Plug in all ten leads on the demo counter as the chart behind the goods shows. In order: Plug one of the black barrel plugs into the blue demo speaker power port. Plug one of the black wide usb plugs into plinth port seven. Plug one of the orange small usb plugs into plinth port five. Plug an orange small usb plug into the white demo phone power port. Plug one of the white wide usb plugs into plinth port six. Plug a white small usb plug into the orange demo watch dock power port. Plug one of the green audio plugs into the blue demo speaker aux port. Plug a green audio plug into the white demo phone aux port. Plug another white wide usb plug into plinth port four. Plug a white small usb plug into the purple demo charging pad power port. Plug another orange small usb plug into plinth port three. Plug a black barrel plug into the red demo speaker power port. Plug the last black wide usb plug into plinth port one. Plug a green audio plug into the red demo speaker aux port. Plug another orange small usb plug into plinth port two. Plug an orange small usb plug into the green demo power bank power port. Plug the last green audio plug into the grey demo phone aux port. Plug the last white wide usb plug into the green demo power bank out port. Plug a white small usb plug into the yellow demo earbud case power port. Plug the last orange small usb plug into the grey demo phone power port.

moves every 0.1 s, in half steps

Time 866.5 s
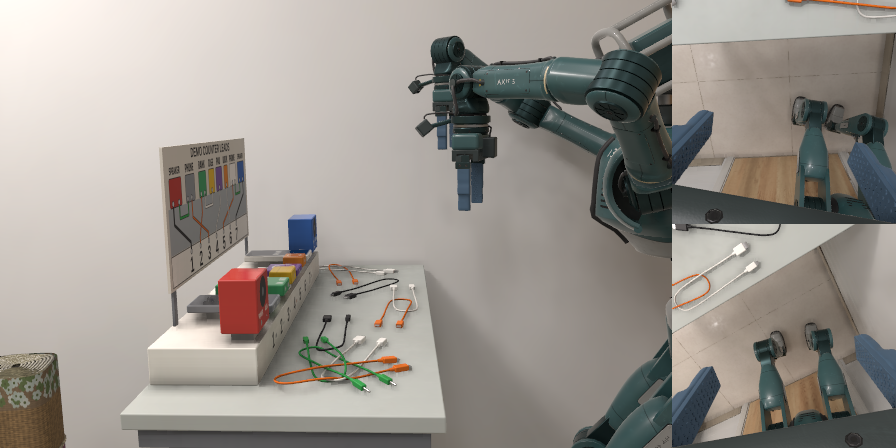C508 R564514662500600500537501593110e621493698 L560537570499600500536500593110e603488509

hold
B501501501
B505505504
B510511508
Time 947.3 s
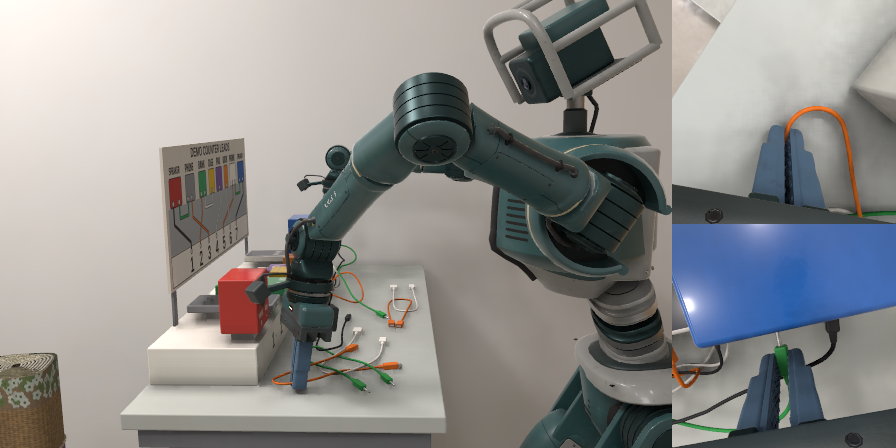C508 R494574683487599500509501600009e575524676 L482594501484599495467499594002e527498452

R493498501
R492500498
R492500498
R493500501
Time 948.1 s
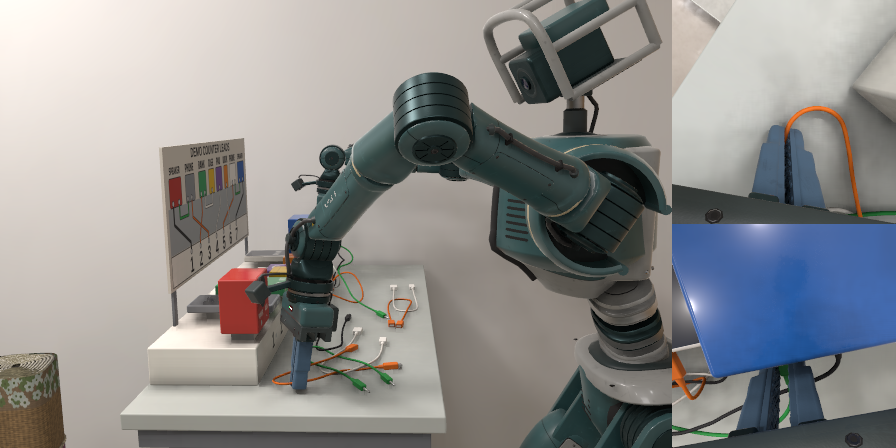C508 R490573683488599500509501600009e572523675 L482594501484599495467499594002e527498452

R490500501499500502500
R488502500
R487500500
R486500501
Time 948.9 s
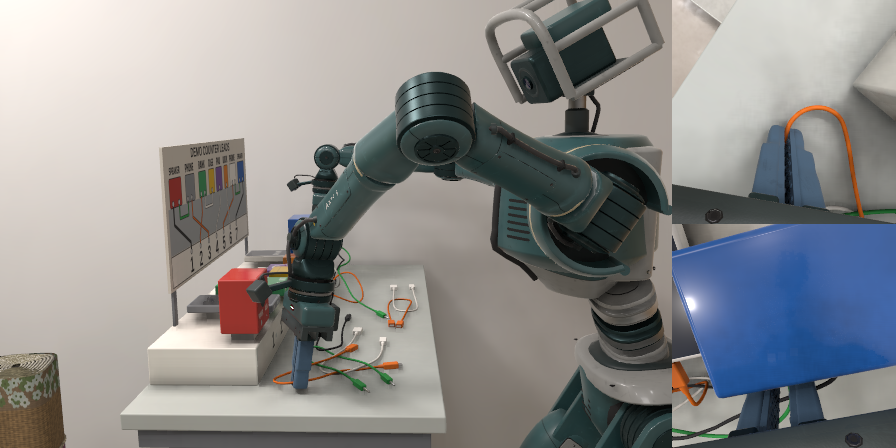C508 R488573684489599499509502600009e568523673 L482593501484599495467499594002e527498452

R471502503
R471502503
R471500503
R497504501500500500500
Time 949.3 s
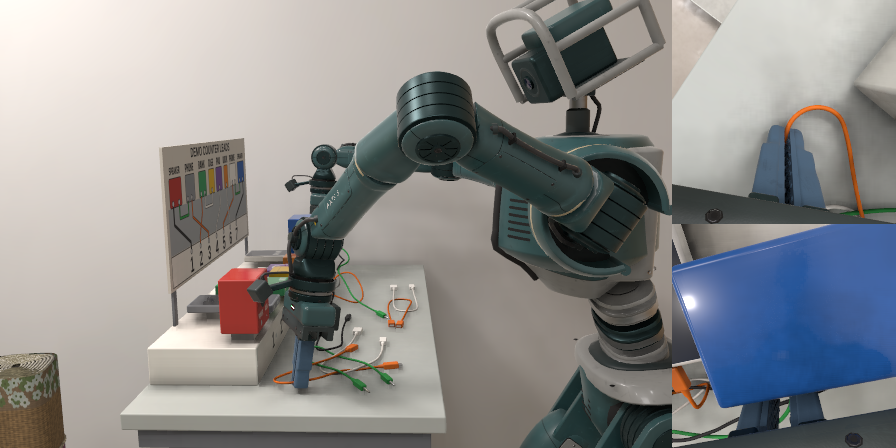C508 R487573684490600499509502600009e566523672 L482593501484599495467499594002e527498452

hold
hold
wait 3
R497504501
R500504500
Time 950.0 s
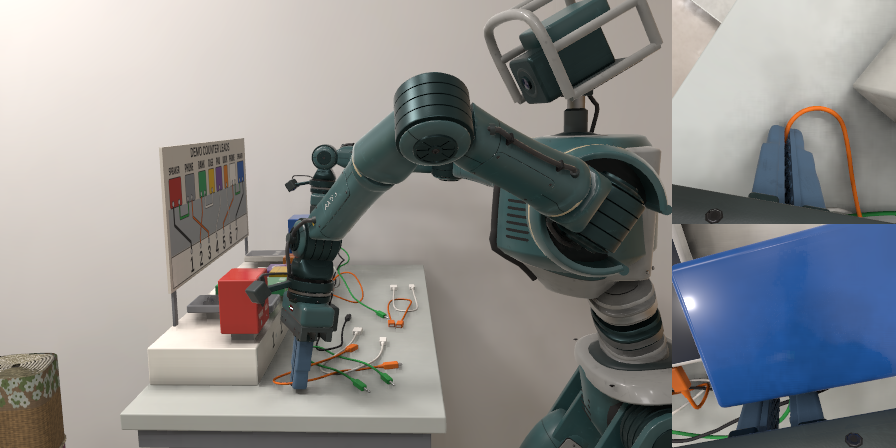C508 R487573684490599499510502600009e567523673 L482594501484599495467499594002e527498452

hold
hold
R500504500500500500514 L500500500500500500519
R500504500500500500511
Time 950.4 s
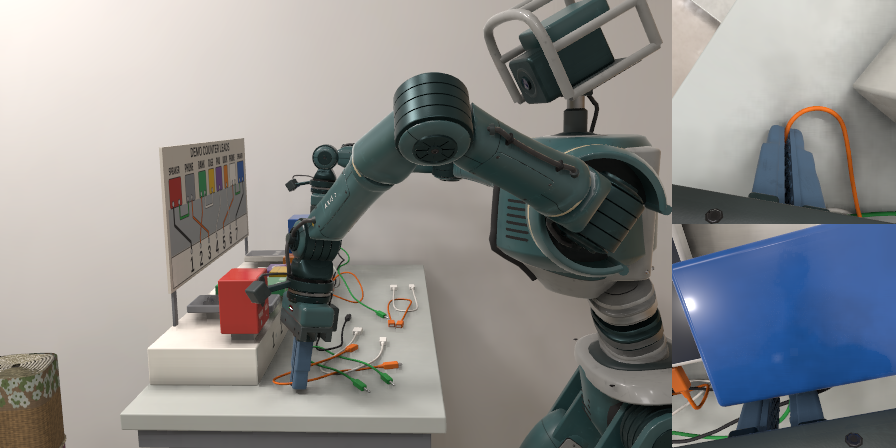C508 R487573684489599499509502600011e567523673 L482594501484599495467499594002e527498452

hold
hold
hold
hold
R500498500
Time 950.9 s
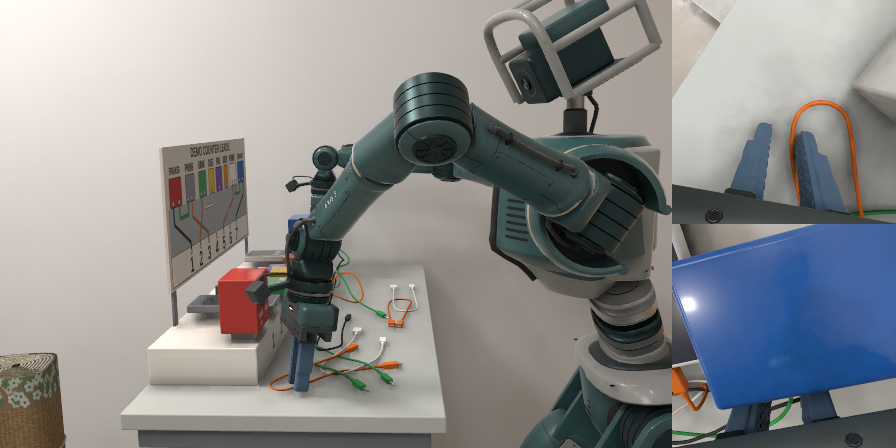C508 R487574684489599499509502600020e567523673 L482594501484599495467499594021e527498452

R502490501
R505480498500498500500
R511468492501494498500 L500494500
R519460481501488498500 L502484501e505504487
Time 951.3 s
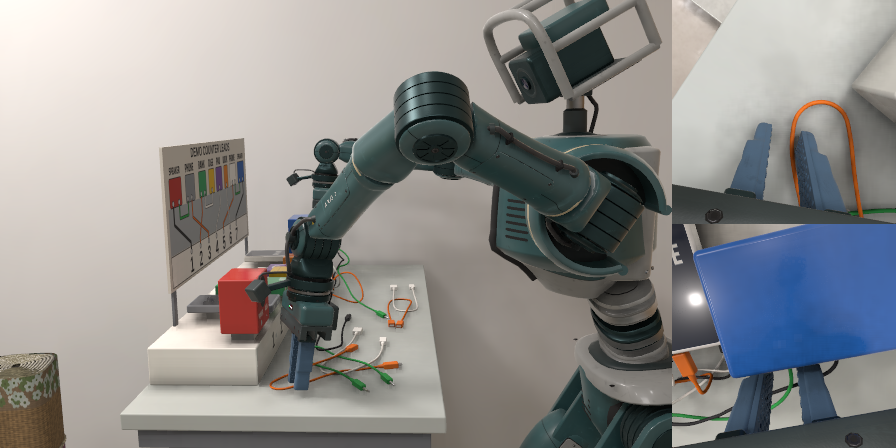C508 R489568682490599499506501600020e568522673 L482593501484599495467499594021e527498452

R528470454501466498500 L504470500e511504479
R532486429499446497500 L505456498e518494480
R532496415499436497500 L510440494500502500500e526482478
R533500411499434497500 L515430490501506498500
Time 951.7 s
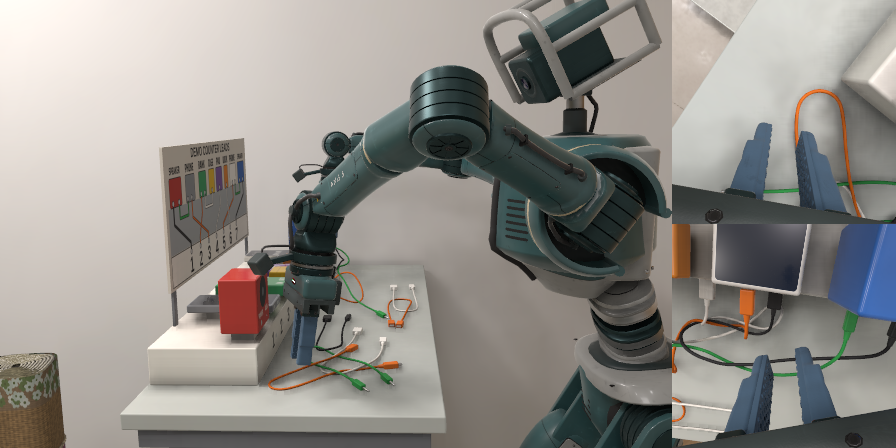C508 R496565667492600496466501594020e574522675 L484581500484599496468499595021e531497447

R534500409501432498500 L520428479500508496500
R534500412501432498500 L525430470500512496500
R533500411499432497500 L529434463501514494500
R532500412499434497500e493492496 L534440459501516494500
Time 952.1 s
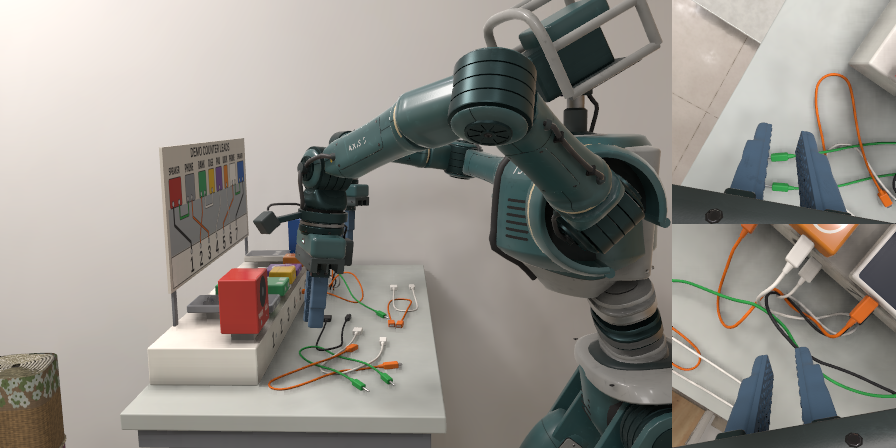C508 R503565647496600494424500565020e575523676 L490566493488599498477499597021e541493439

R532502412501432498500 L535442457501518494500
R533500413503432499500 L534442455500518491500
R534500412501434498500 L535442453500518491500
R532500412501434498500 L535442453499518493500
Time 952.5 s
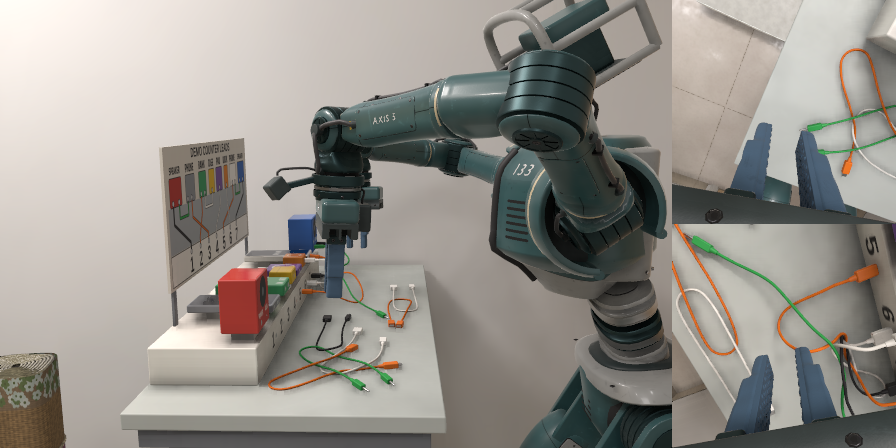C508 R510566627499600495402500519020e571521674 L498553482493600500491499600021e552495429

R532500412502434501500 L534442455499518493500
R532500412500434500500e461484479 L534442455499518493500
R532502412500434500500 L530448457499518493500
R531506414502434501500 L525456463498514495500
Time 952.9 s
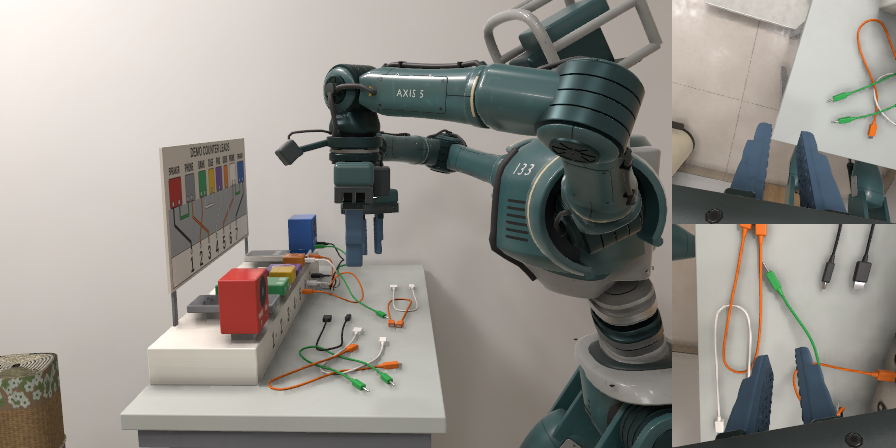C508 R517566608501600497405500468020e563518670 L505541473497600501505499600021e561497423

R528520427500442500500 L516470475497510496500
R521530441500454500500 L510480485499506497500
R513532464500472500500 L506490494499502497500
R506524485
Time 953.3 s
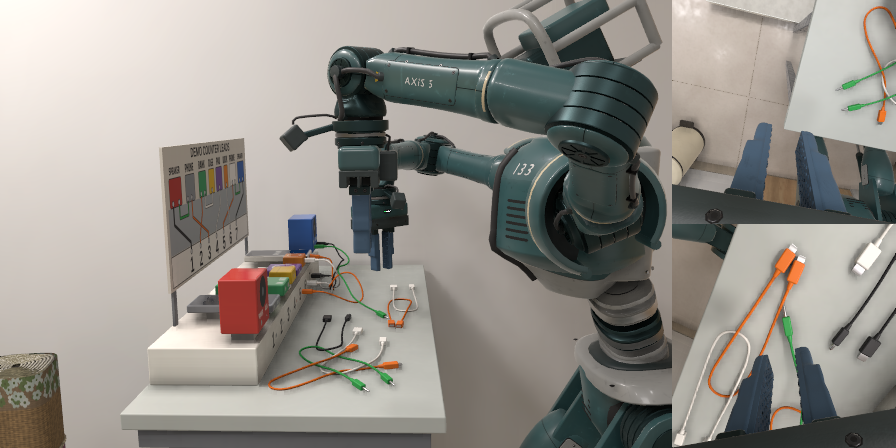C508 R521572597502600498418500442020e554519665 L507538470499600501509499600021e563498422

R502514496497498501500
hold
R499500502500500500500
hold
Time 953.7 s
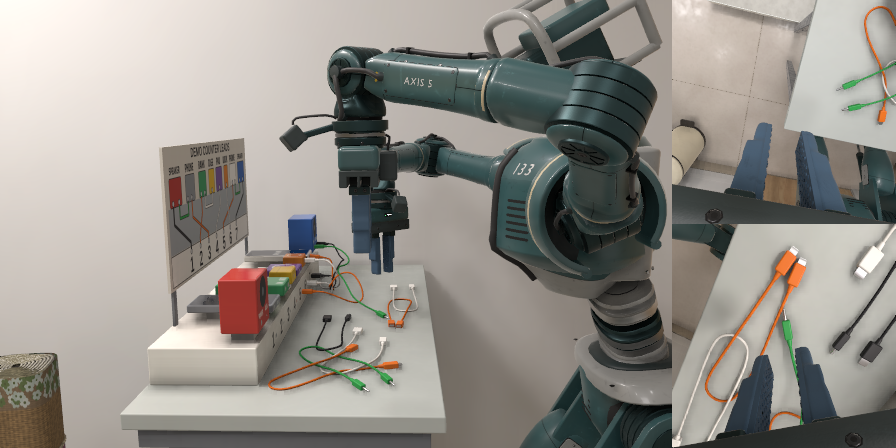C508 R521573597501600497419499442020e554520665 L507538470499600500509500600021e563498422

R499500502
R493504508492504493500
R485512515485506490500
R481530519482506488500
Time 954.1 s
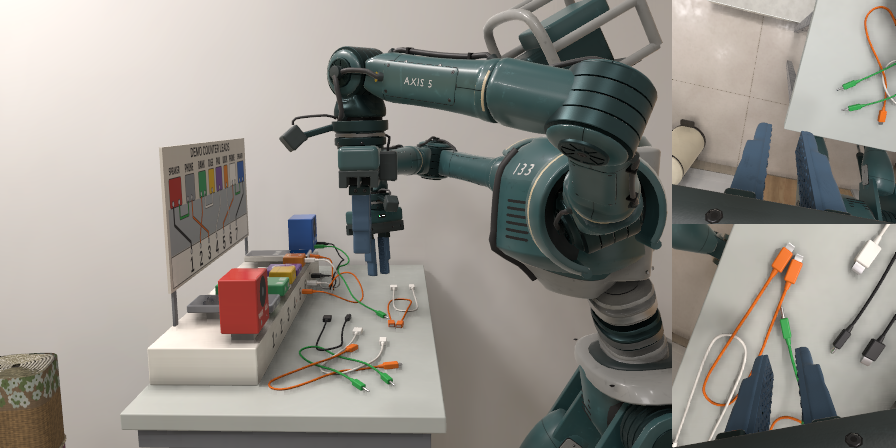C508 R519575599506599490417499444020e556522667 L507538470499600500509500600021e563498422

R482546517483506486500e514522512
R490558510
R496562503496502498500
R500560500
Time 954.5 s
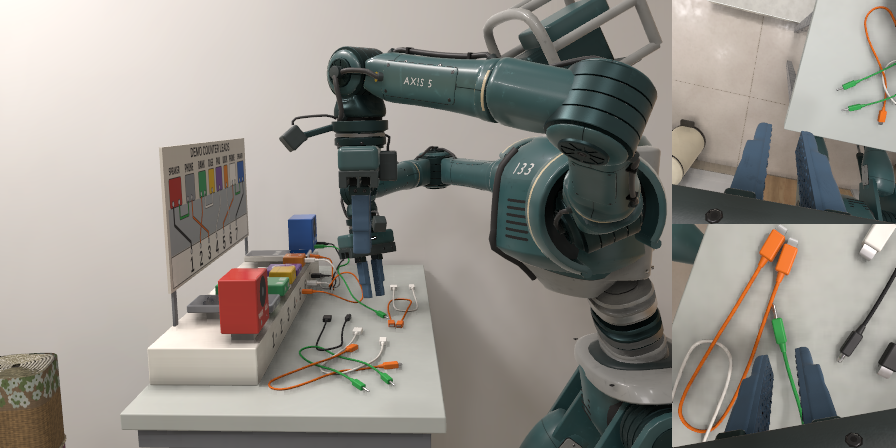C508 R517588601511598483416500446020e558527668 L507538470499600500509500600021e563498422

R502550501
R500536500
R501520498
R507510490
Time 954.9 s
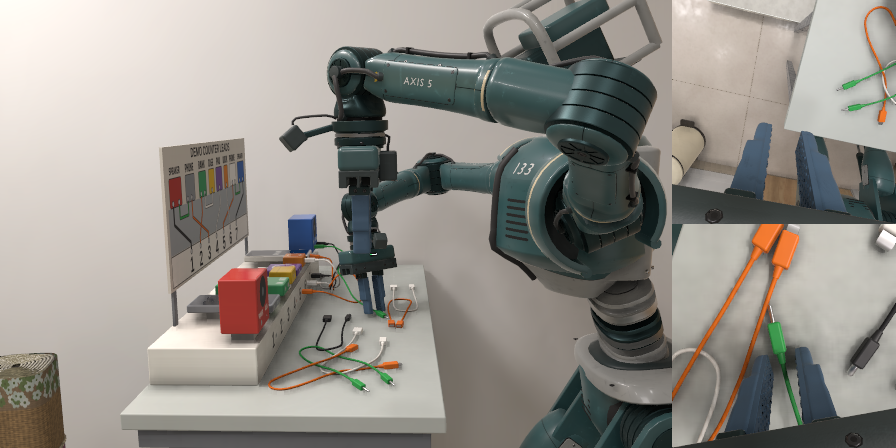C508 R517594601511598483416500446020e557531668 L507538470499600500509500600021e563498422

R512504482
R512500482
R508500486
R505500491
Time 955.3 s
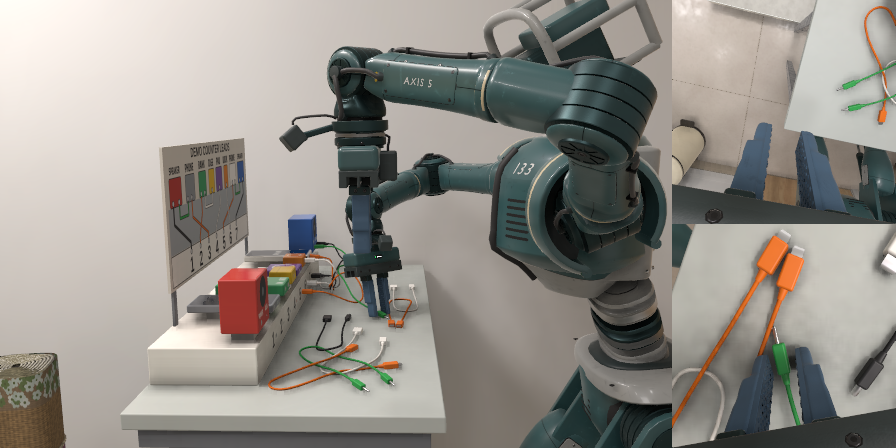C508 R519595597511598483416500446020e556531667 L507538470499600500509500600021e563498422

hold
hold
hold
R499500502500500500480
R498500504
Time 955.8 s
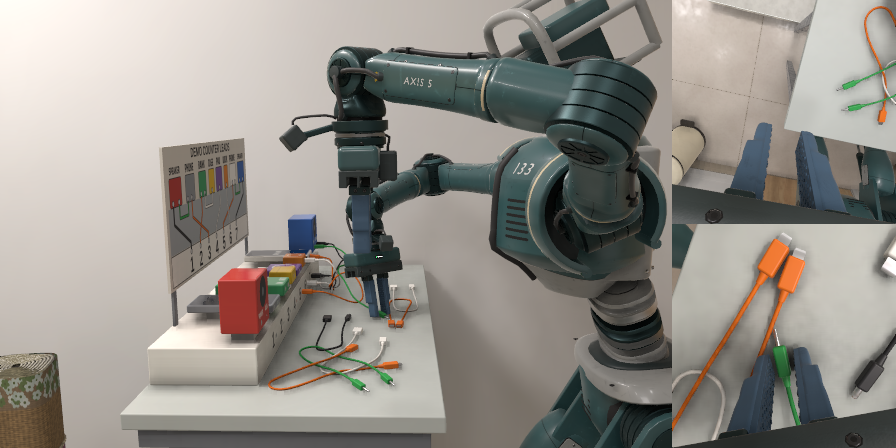C508 R519595597511598483416500446013e556531667 L507538470499600500509500600021e563498422

hold
hold
hold
R492494511
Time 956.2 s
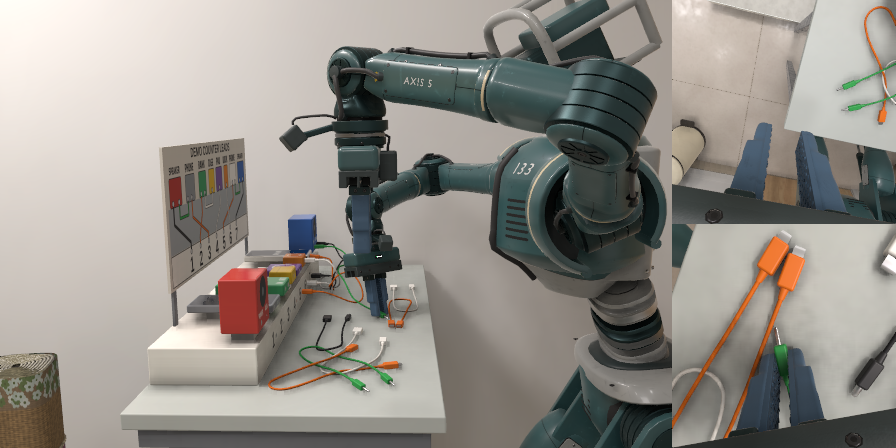C508 R519595598511598483416500446009e556531667 L507538470499600500509500600021e563498422

R486482522500504500500
R485452519500516500500
R489422512500528500500e516468509
R493406508500538500500e517460507
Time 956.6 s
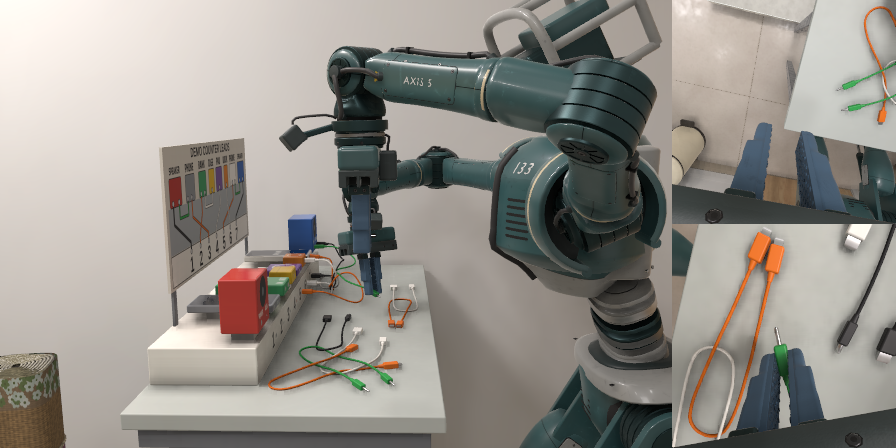C508 R516582601508598481409500460009e559527669 L507538470499600500509500600021e563498422

R494404511501544498500e519464508
R489418524501550498500e526472512
R483438539500556500500
R479462552500558500500
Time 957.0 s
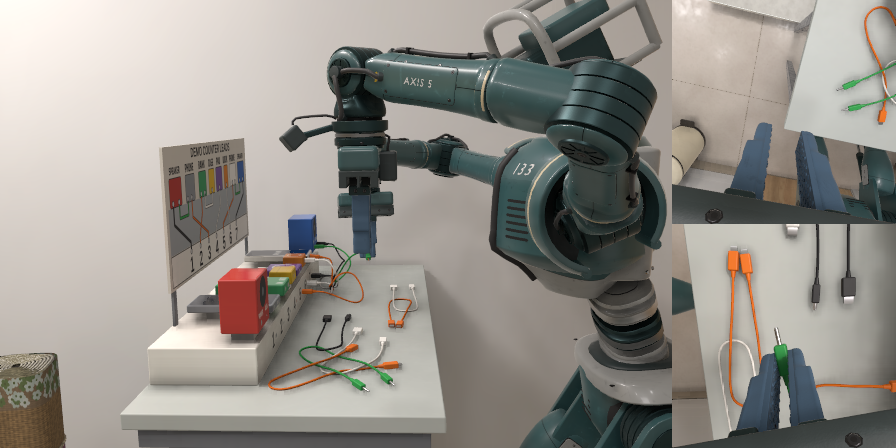C508 R514566608500598480400500498009e565521671 L507538470499600500509500600021e563498422

R476480562501558498500
R474492568501558498500
R473498570500558500500
R473500572500558500500
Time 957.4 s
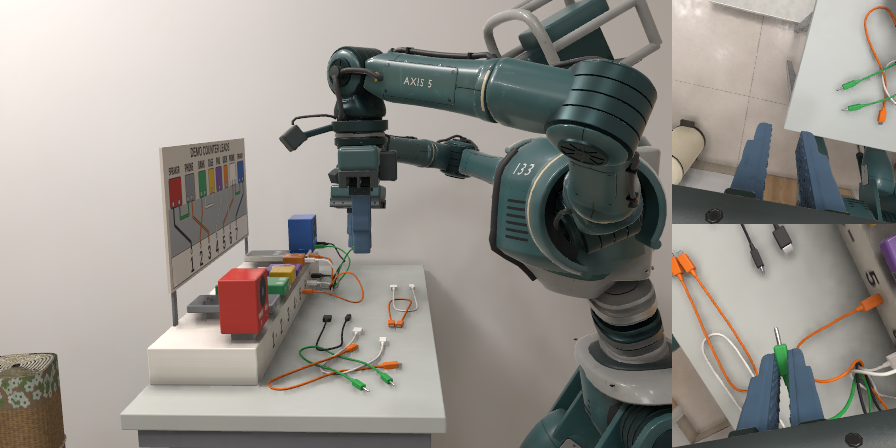C508 R508564623492598481409501542009e572522675 L507538470499600500509500600021e563498422

R473502572502558501500
R473502572502558501500
R475500571500558500500e519500506
R474500573500558500500e518496505
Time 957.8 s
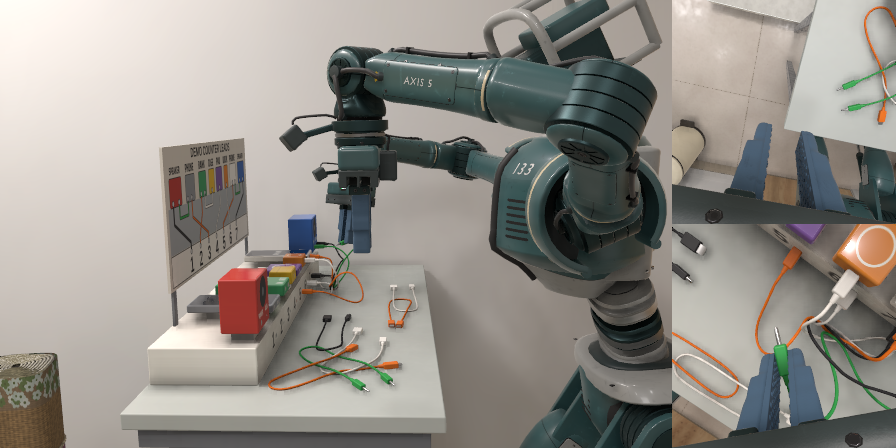C508 R502564639485598486436501577009e578523677 L507538470499600500509500600021e563498422

R474500573502558501500
R474500573502558501500
R474502573500560500500
R474508573500558500500
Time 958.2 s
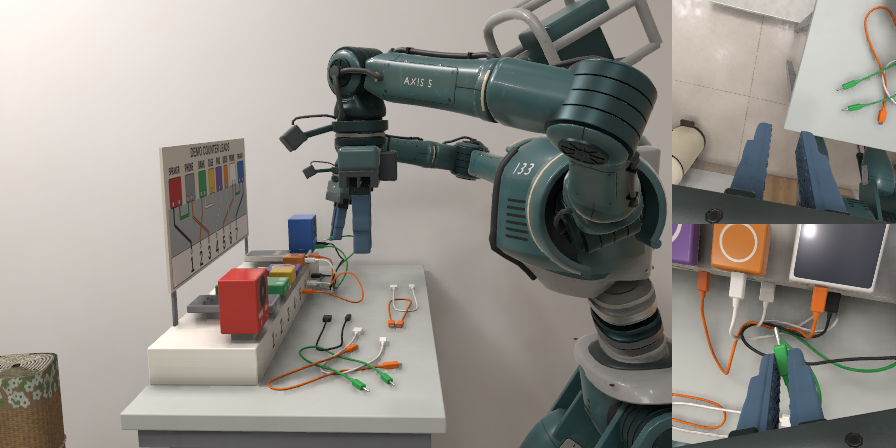C508 R497564655481598494477502597009e579523677 L507538470499600500509500600021e563498422

R473516572502556501500
R475534559502546501500
R479548543502534501500
R484544525500520500500
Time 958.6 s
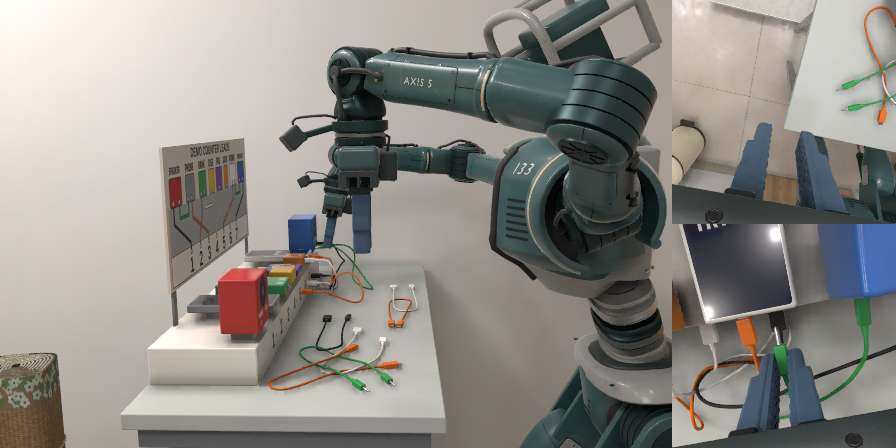C508 R492572667480598500508501600009e577525677 L507538470499600500509500600021e563498422

R491530509
R497514501
R500504500
R500500500
hold
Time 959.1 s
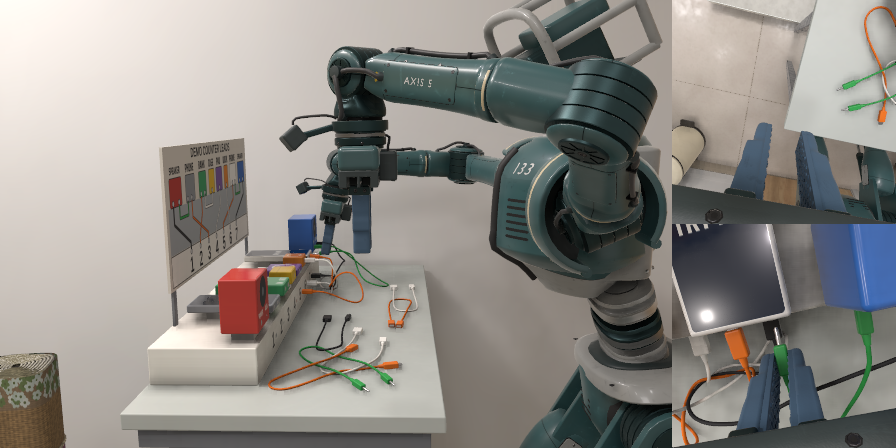C508 R491575667480598500509502600009e576526677 L507538470499600500509500600021e563498422

hold
R496500498502500501500
R492500498
R491500500
R490500501
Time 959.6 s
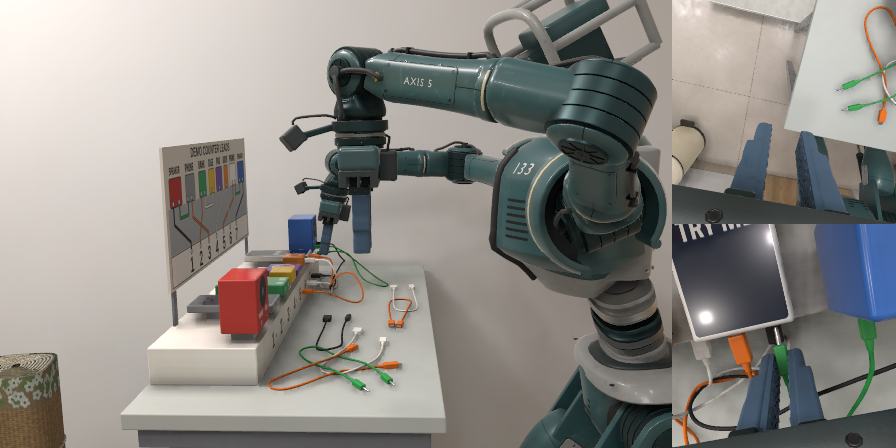C508 R490575667479598501509501600009e575526676 L507538470499600500509500600021e563498422

R490500501
R491500500e495494497
R488502500e493490496
R487502500e493494496
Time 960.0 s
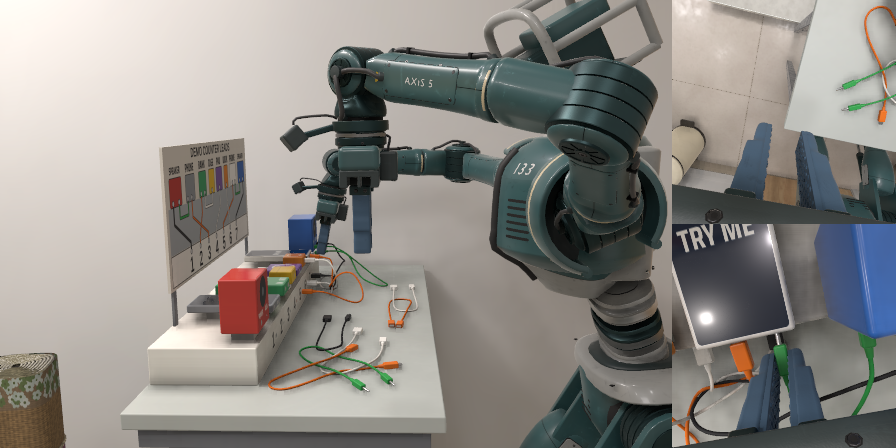C508 R488575667479598501510501600009e574524675 L507538470499600500509500600021e563498422

R486502501
R484500500
R481502501501500503500
R477502501
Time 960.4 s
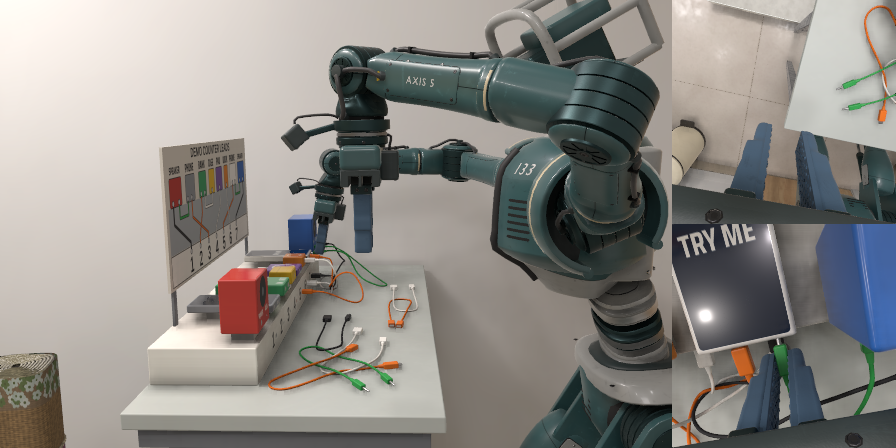C508 R487575668481598501510501600009e572524675 L507537470499600500509500600021e563498422

R474502502
R471502503
R496502500501500503500
hold
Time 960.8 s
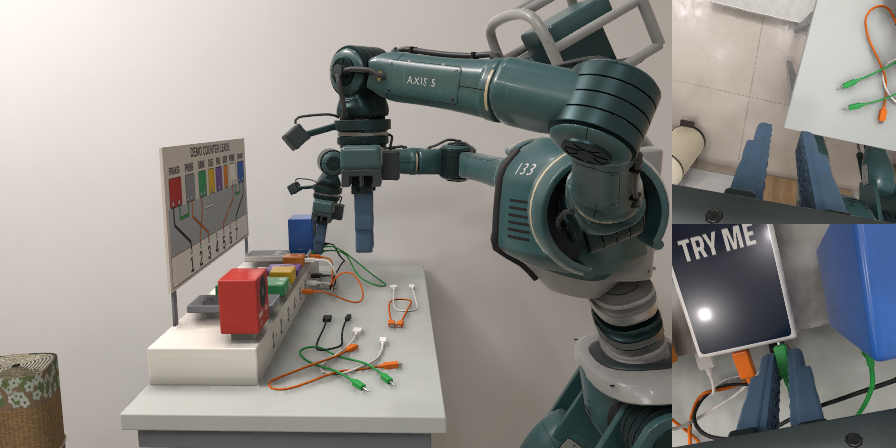C508 R487575668481598501510500600009e571524675 L507538470499600500509500600021e563498422

hold
R496502500499500502500
hold
hold
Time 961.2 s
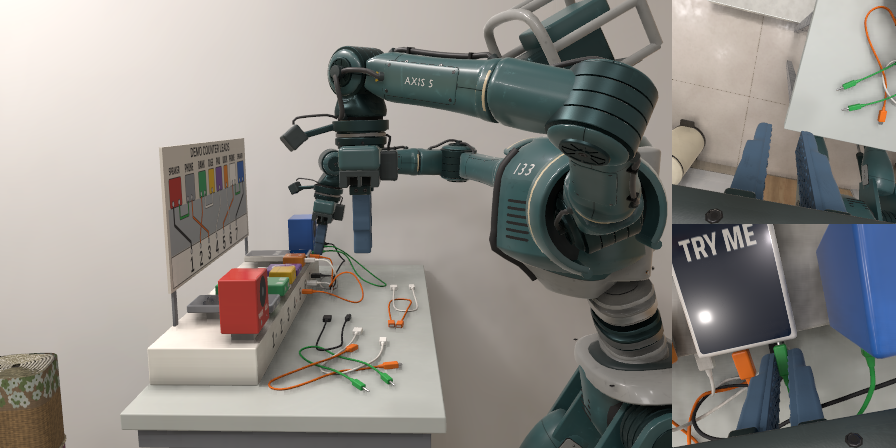C508 R487575668481598501510501600009e572524675 L507538470499600500509500600021e563498422

R498502499501500503500
R501502498
hold
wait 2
R501500498498498499500
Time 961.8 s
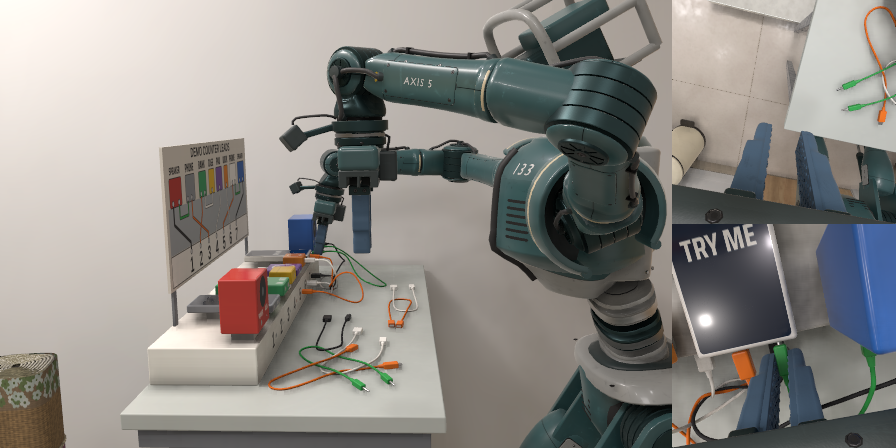C508 R487575668479598502510500600009e573524675 L507538470499600500509500600021e563498422

R498500499
R494500499
R491502500
R487502500
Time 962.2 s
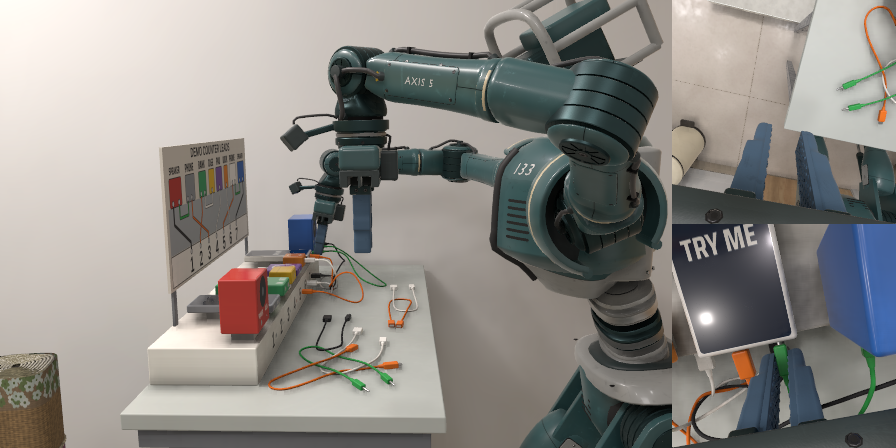C508 R487575668480598501509501600009e572524675 L507538470499600500509500600021e563498422

R481502501
R478502502499500502500
R474502502
R470502502
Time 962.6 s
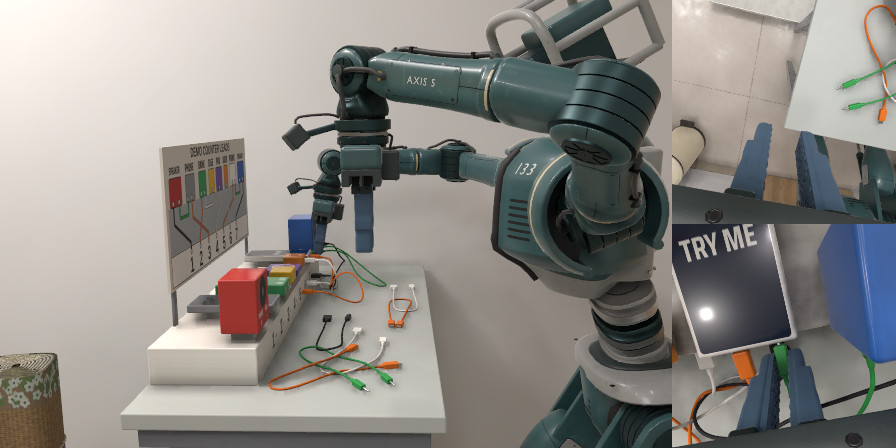C508 R487575668482598500509502600009e570524674 L508537470499600500509500600021e563498422

R467502502
R497504501500500500500
hold
hold
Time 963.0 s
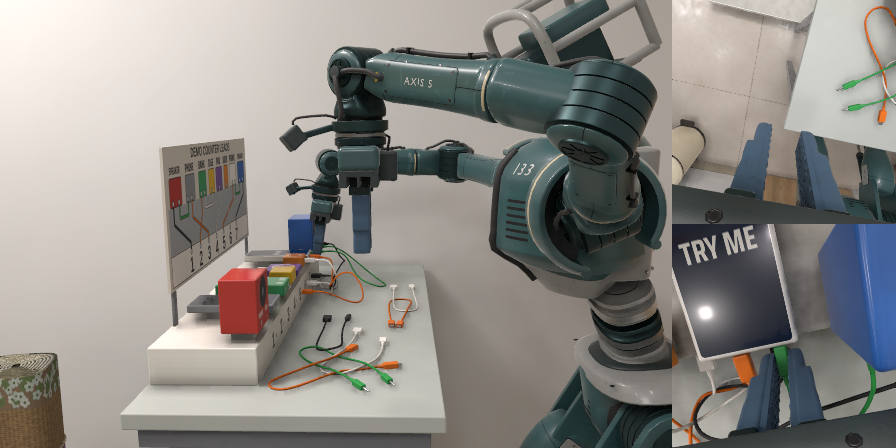C508 R486575668483598500509501600009e570524674 L507538470499600500509500600021e563498422

hold
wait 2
R498502499
R500502500
R503502499
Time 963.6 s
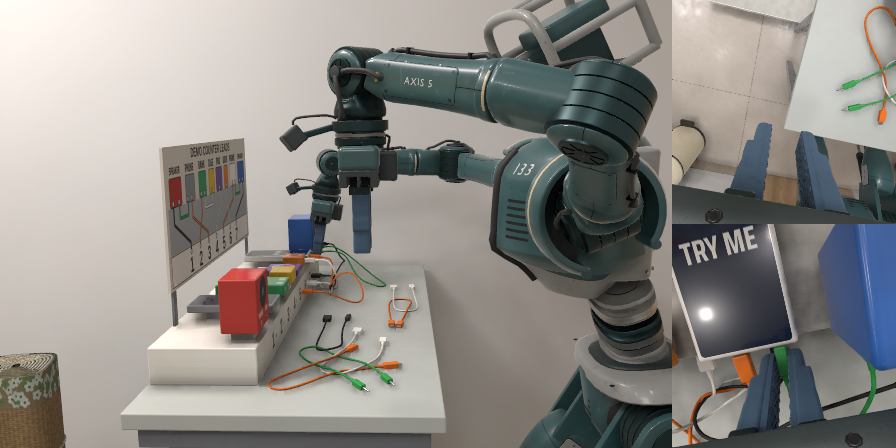C508 R486575668482598500509501600009e570524674 L507538470499600500509500600021e563498422

hold
hold
R503502499499500497515
R503502499499500497507
hold
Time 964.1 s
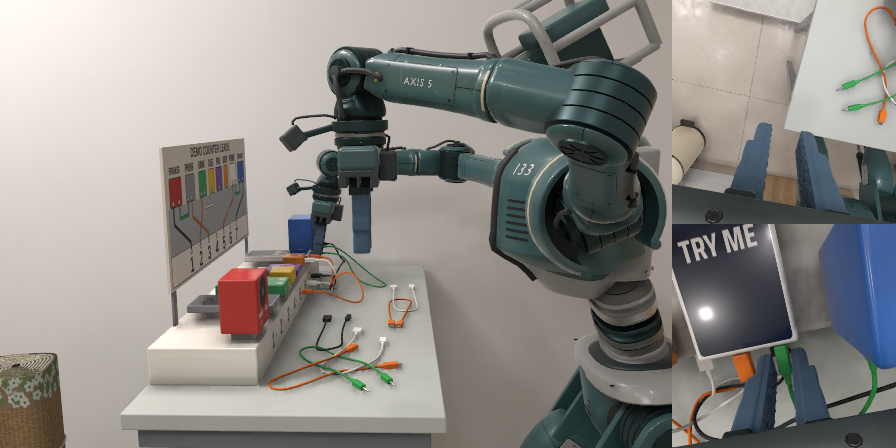C508 R487575668482598500509501600017e571525674 L507538470499600500509500600021e563498422

hold
R499498502
R500490500
R504482500
